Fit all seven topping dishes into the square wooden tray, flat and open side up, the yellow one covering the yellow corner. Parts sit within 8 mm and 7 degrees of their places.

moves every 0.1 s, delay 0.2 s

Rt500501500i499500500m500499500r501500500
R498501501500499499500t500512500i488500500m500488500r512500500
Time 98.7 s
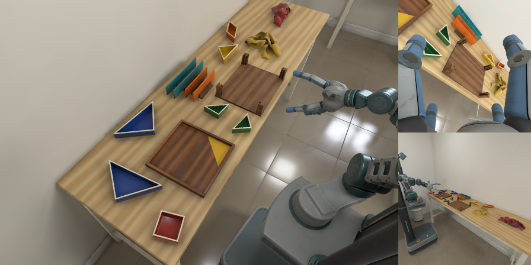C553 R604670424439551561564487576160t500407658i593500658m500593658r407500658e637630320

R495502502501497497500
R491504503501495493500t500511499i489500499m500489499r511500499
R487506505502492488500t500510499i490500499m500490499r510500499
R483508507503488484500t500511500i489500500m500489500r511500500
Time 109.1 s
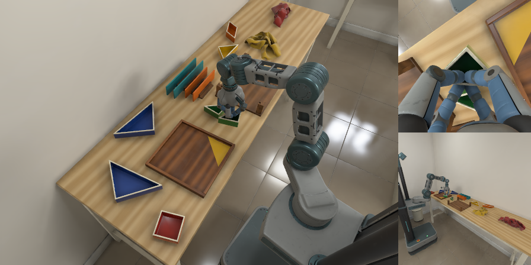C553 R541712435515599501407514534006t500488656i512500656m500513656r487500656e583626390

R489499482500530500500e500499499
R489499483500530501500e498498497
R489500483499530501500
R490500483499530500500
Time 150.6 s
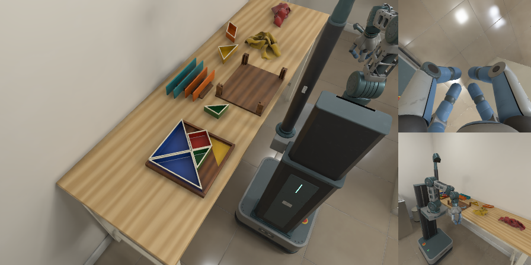C553 R722706537529593521590481460023t500479657i522500658m500521658r478500658e685622455

B573501500
B572501500
B571501499
B570501498
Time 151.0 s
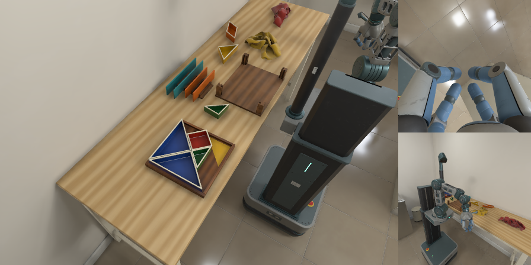C553 R738706565529594521590481461023t500479657i522500658m500521658r478500658e701622483

B568501498
B565501498
B562500498
B558500497
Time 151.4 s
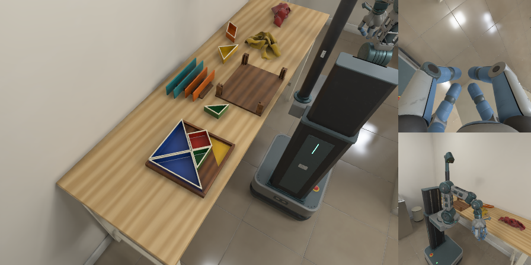C553 R753706591529594521590481461023t500479657i522500658m500521658r478500658e717622509

B554500499
B549500500
B544500500
B538500500
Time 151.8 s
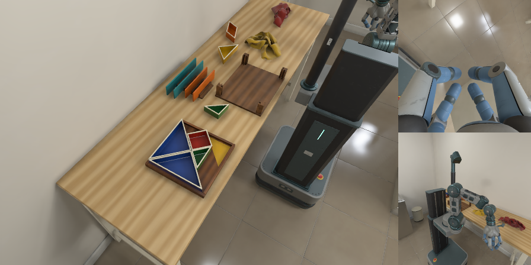C553 R766706612529594521590481461023t500479657i522500658m500521658r478500658e731622531

B532500500
B526500500
B520500500
B513500500
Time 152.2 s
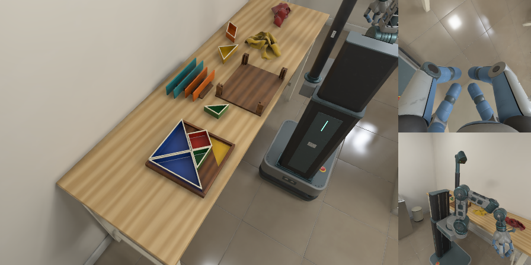C553 R775706626529594521590481461023t500479657i522500658m500521658r478500658e740622546

B506500500
hold
hold
hold
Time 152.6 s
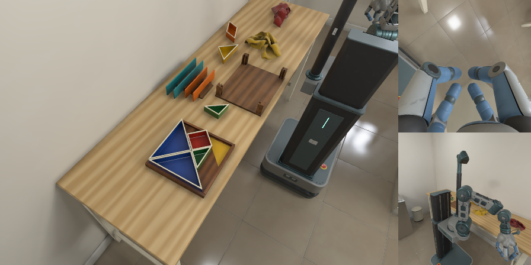C553 R777706630529594521590481461023t500479657i522500658m500521658r478500658e743622551

hold
R499500501
R494499507500498500500
R486499517500495500500
R475499528500491501500
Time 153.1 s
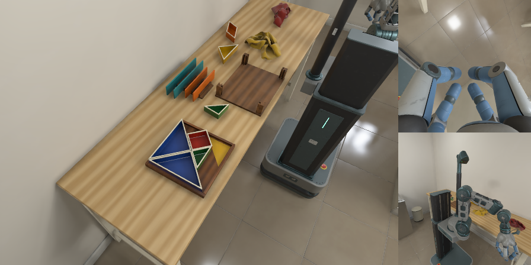C553 R777706630529593521590481461023t500479657i522500658m500521658r478500658e743622551

R463498538501488501500
R451498547501485501500e483501531
R438498553501482501500e477501538
R424499557501479501500e472502541
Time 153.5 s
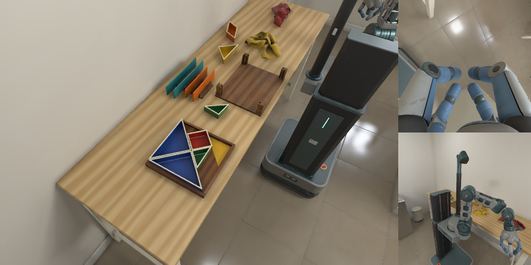C553 R767706641525594524594482471023t500479657i522500658m500521658r478500658e741622558

R410500556501477501500e467504542
R397501553502475502500e459507542
R384503547502473502500e452508540
R374504538502471502500e445510537
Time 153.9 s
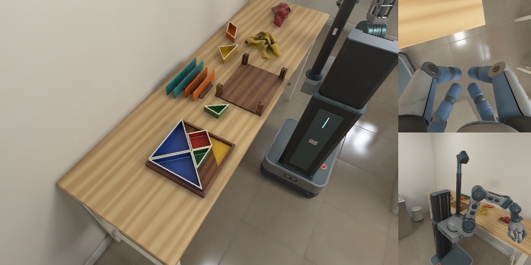C553 R736705664516594531599484500023t500479657i522500658m500521658r478500658e729623576

R366506527502471502500e439513532
R361508514502470502500e435515526
R359509500502470502500e432516518
R362510487502471502500e431517510
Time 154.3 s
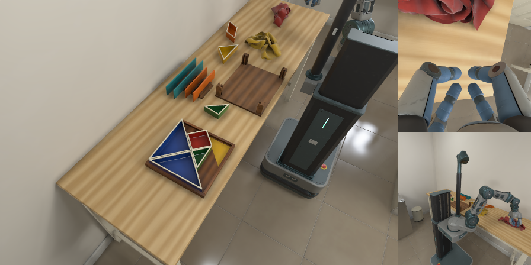C553 R683707681499594535591486539023t500479657i522500658m500521658r478500658e706628592

R368512474502472503500e433518503
R377513465502474503500e437519496
R388512458502476502500e441519491
R401512454502478502500e447517487
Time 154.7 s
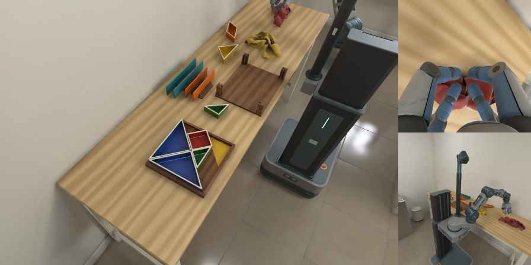C553 R625712676483593532567487573023t500479657i522500658m500521658r478500658e677635597

R416511453501480502500e455515485
R432509457501484502500e463513485
R447508463501487502500e471511486
R462506471501490502500e480508489
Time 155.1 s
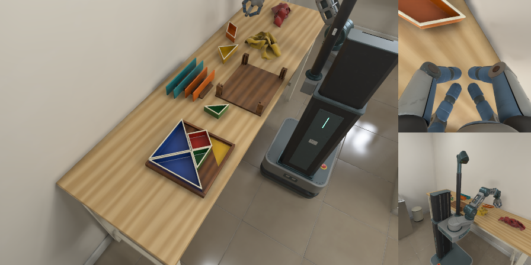C553 R581717657471592526541487590023t500479657i522500658m500521658r478500658e653643593

R477504481500494501500e488505493
R490501492
R498500498
hold
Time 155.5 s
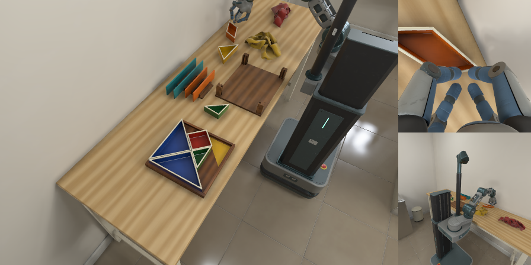C553 R564720644466591523527487595023t500479657i522500658m500521658r478500658e643647588

R501499500
hold
hold
hold
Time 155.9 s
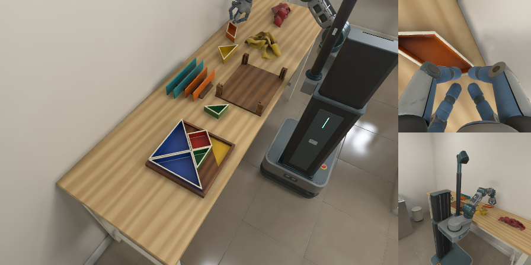C553 R563720644466591522527487595023t500479657i522500658m500521658r478500658e643647588

R501500500
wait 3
R501503500
R501508500
R500515499501499500500
R500518499
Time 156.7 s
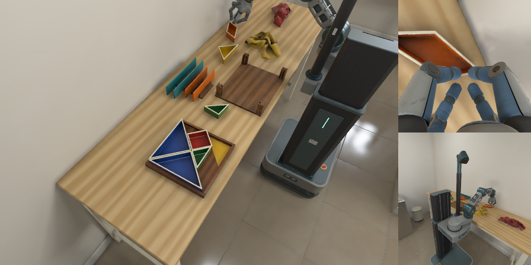C553 R564721644466591522527487595023t500479657i522500658m500521658r478500658e643647588

R500518499
R501515500
R500512500
R500508500
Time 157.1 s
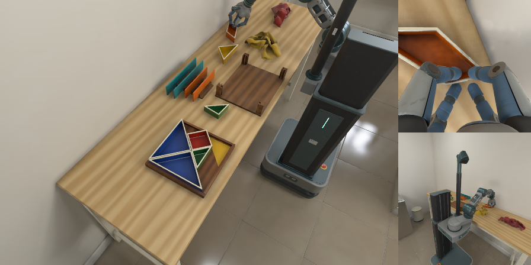C553 R563728643466591523526486596023t500479657i522500658m500521658r478500658e642648588

hold
hold
hold
Rt500505500i494500500m500494500r505500500
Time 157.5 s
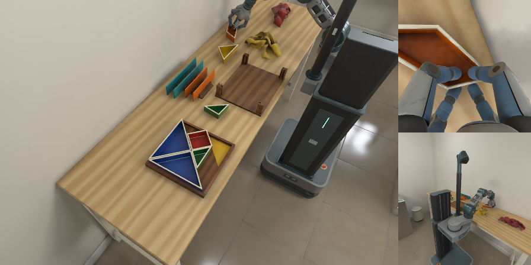C553 R563731643466591523526486596023t500479657i522500658m500521658r478500658e642650589

hold
Rt500505500i494500500m500494500r505500500
Rt500505500i494500500m500494500r506500500
Rt500505500i498500499m500494499r503500499
Rt500503500i499500499m500499499r500500499
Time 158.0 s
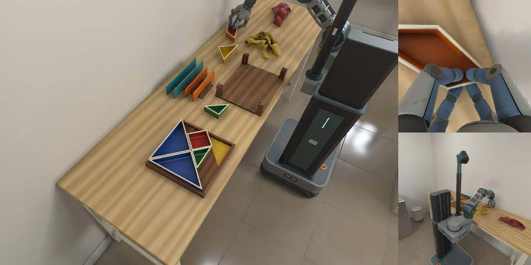C553 R563731643466591523526486596013t500484657i517500658m500516658r482500658e642649589

Rt500507496i485500492m500487493r513500493
Rt500515490i473500484m500475484r526500485
Rt500521486i466500476m500466476r534500477
Rt500520487i468500477m500468477r531500478
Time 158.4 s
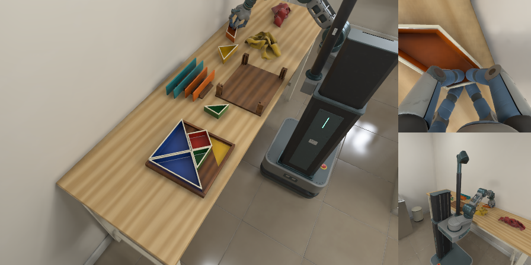C553 R563731643466591523526486596008t500487658i515500658m500514658r484500657e642649589

R500496499r530500479
R500491499i469500478
R500480500
R501467500
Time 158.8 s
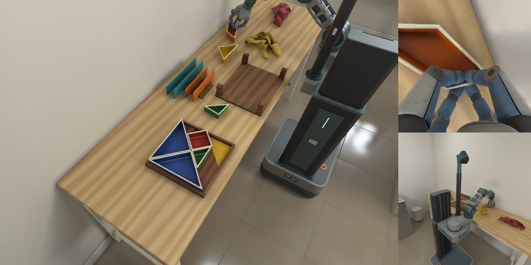C553 R563731643466591523526486596005t500488656i513500657m500512657r487500656e642649589

R502456499
R504449497
R508453494
R515463489
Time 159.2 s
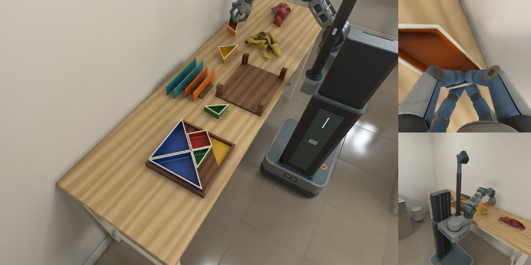C553 R564718643466591523526486596005t500488656i513500657m500512657r487500656e644646587

R518477487
R516490488
R510498492499500500500
hold
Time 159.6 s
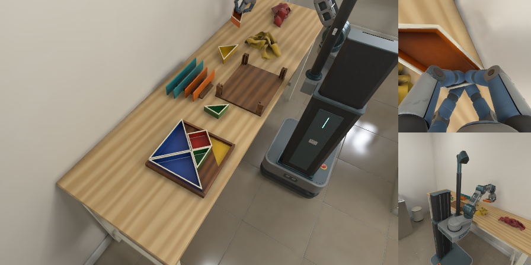C553 R569702639466591523526486595005t500488656i513500657m500512657r487500656e650638583

R501500499
hold
hold
hold
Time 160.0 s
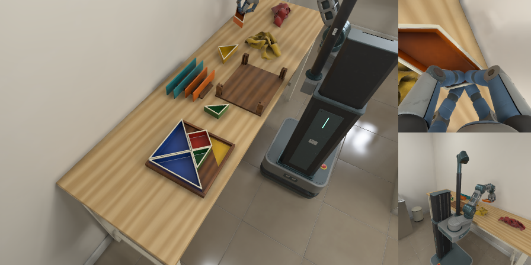C553 R571702637466591523526486596005t500488656i513500657m500512657r487500656e653636581

hold
B494500500
B484500500
B472500501
B461500502
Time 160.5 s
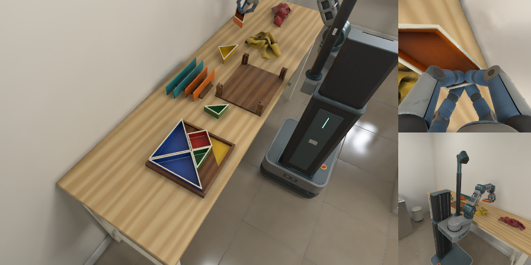C553 R571702637466591522526486596005t500488656i513500657m500512657r487500656e652636581

B452500502
B445500503
B439500503
B436500503
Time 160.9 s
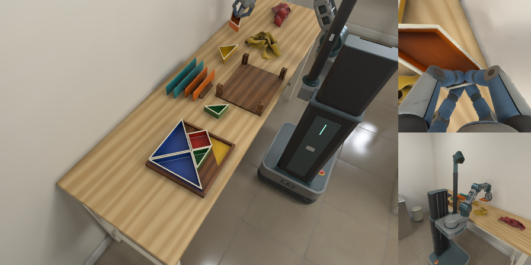C553 R562702623465591522526486596005t500488656i513500657m500512657r487500656e644636567

B435500503
R501499500 B436500503
B439500503
B444500503
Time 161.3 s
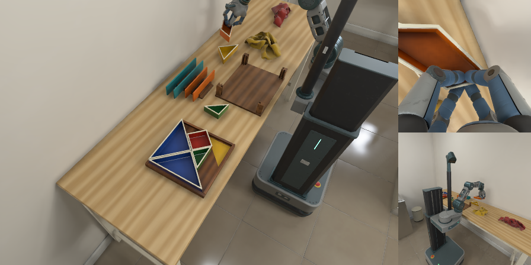C553 R547702598465591522525486596005t500488656i513500657m500512657r487500656e629636543

B451500502
B460500501
B471500501
B483500501
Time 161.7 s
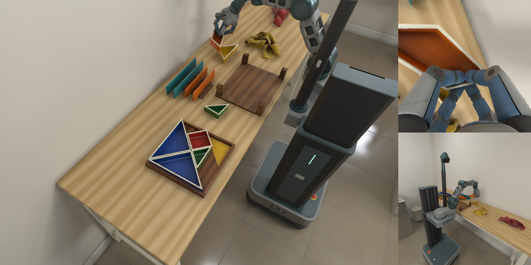C553 R534702575465591522524486596005t500488656i513500657m500512657r487500656e616636521

B493500501
R501499501499500501500 B499500505
B501500512
B501500522
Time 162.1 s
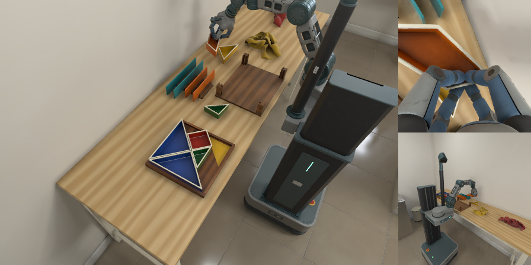C553 R529702567465591522524486596005t500488656i513500657m500512657r487500656e612636514

B500500531
B500500540
R499499498 B500500547
B500500554
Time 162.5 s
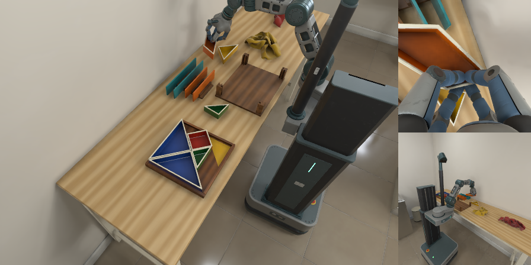C553 R522702560463591519518487597005t500488656i513500657m500512657r487500656e608636511

B500500560
B500500566
B500500571
Rt500519487i469500479r529500480 B500500575
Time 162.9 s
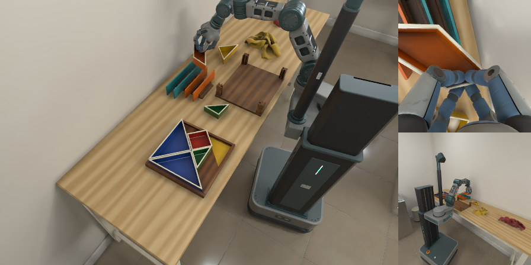C553 R506702535461591513503487599005t500488656i513500657m500512657r487500656e598636501

R500500499 B500500578
B500500581
R501499499 B500500582
B500500583
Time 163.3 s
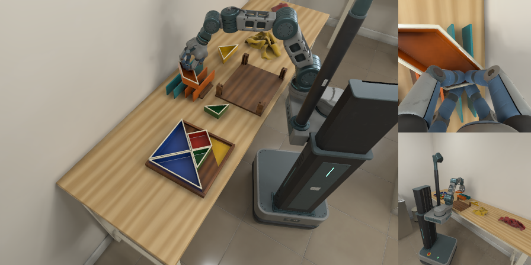C553 R490702497459591504480487597005t500488656i513500657m500512657r487500656e588636484

B500500582
B500500581
B499500578
B499500574
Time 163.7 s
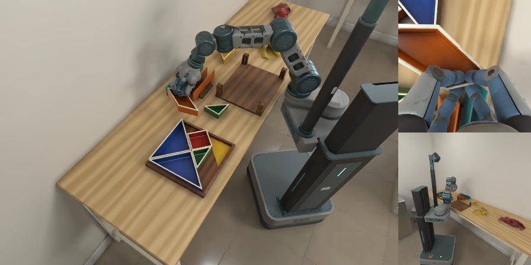C553 R483702452459591494457487589005t500488656i513500657m500512657r487500656e581636464

B500500569
R500499501 B501500564
B500500558
R500499501 B500500551
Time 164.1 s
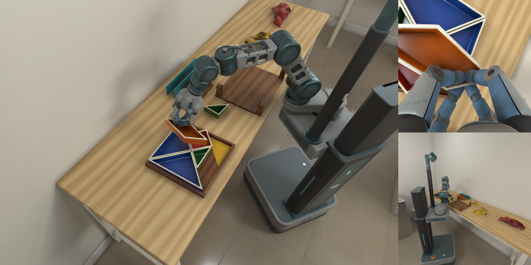C553 R486702411462591485438487577005t500488656i513500657m500512657r487500656e579636445

B500500544
R500499502 B500500537
B500500528
B500500519
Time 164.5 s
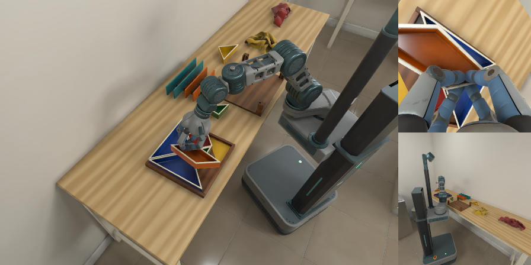C553 R494702383464591479427487566005t500488656i513500657m500512657r487500656e580636431

R500499502 B500500510
Rm501468477
hold
hold
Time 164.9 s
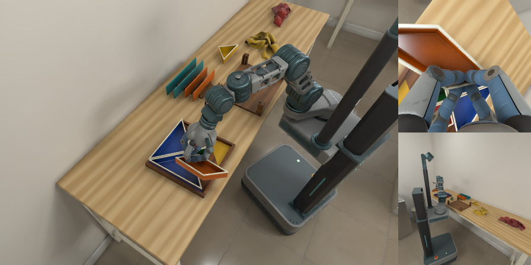C553 R498702372466591477422487562005t500488656i513500657m500512657r487500656e582636426

R500500500
hold
hold
hold
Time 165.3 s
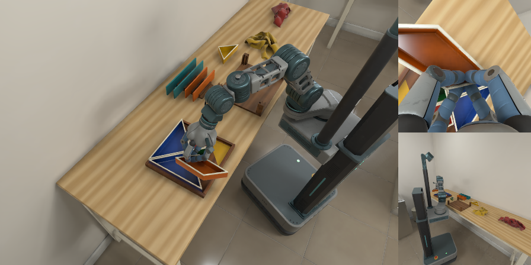C553 R498702373466591477422487562005t500488656i513500657m500512657r487500656e581636426

hold
R503500501500503500500
R506501503500506500500
R511502504500511500500
R514503506500517500500
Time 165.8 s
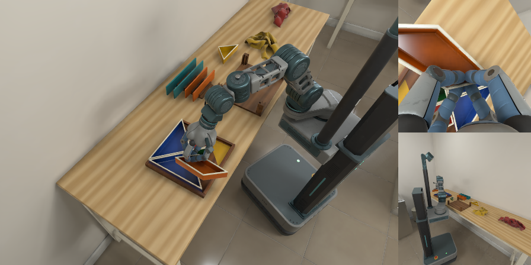C553 R498702373465591477424487563005t500488656i513500657m500512657r487500656e582636426

R517503507500523500500
R519504507500527500500
R519505507501529500500
R518506507501530499500
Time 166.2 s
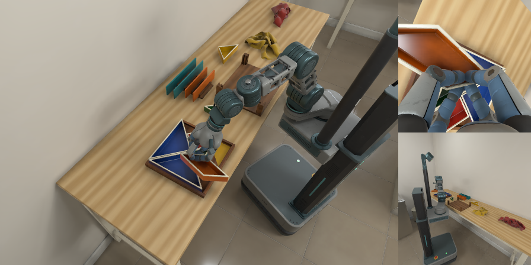C553 R503704376461591486440487579005t500488656i513500657m500512657r487500656e588632424

R518506507501531499500
R517506507501531500500
R518506507501531500500
R517507507500531500500
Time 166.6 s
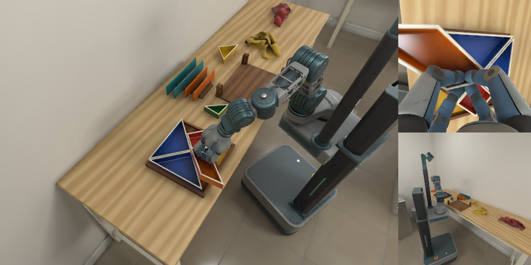C553 R511706379459591504479486597005t500488656i513500657m500512657r487500656e593632417

R518509507500531499500m501468476r529501481
R518510508501529499500
R517511507501525500500
R515511506500521500500
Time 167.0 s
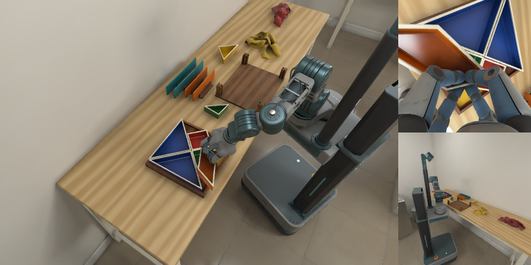C553 R518709383465591521523486596005t500488656i513500657m500512657r487500656e594635408

R511510506500515500500
R507509504500509500500
R504505502
hold
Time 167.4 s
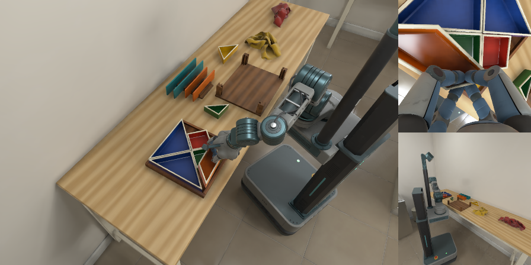C553 R525714386474591531551486585005t500488656i513500657m500512657r487500656e594637403

R500499500500500500500
hold
hold
hold
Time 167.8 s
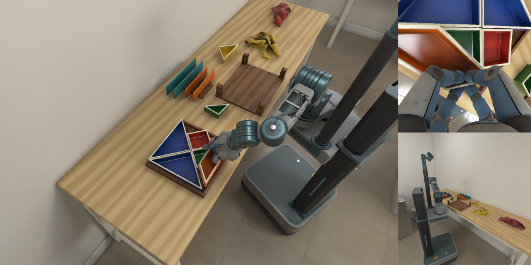C553 R526716386475591532554485583005t500488656i513500657m500512657r487500656e594638403

hold
hold
R500499499
hold
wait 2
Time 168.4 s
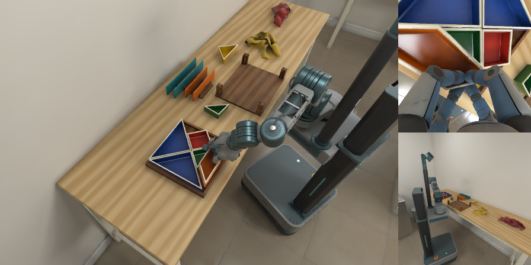C553 R525716386475591532554485583005t500488656i513500657m500512657r487500656e594638402

R500503501
R500508501500500500500
R500511501
R501511500
R499511501
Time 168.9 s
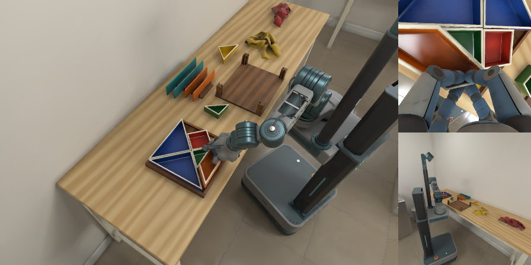C553 R525717386475591533554485583005t500488656i513500657m500512657r487500656e593638402

R497510502
R496508502
R497507502
R498506502
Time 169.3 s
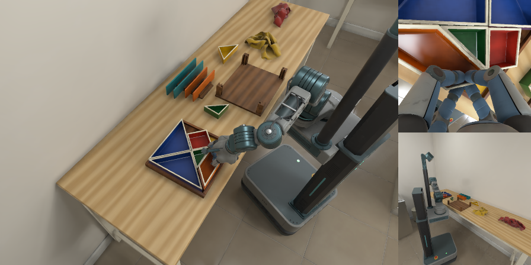C553 R525722387475591533554485583005t500488656i513500657m500512657r487500656e592639402

R499505502t500519488m501468476
R500506500
R500506500m501468476
R500506499m501468476
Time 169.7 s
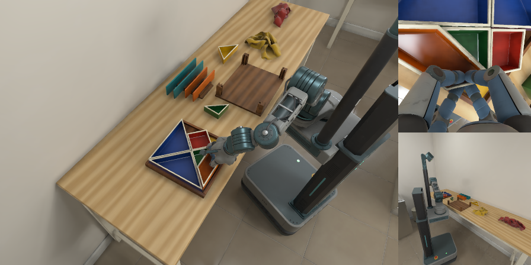C553 R524725387475591533554485583005t500488656i513500657m500512657r487500656e591640403

R501505499m501468476
R501504499m501468476
R501502500m501468476
Rm501468476
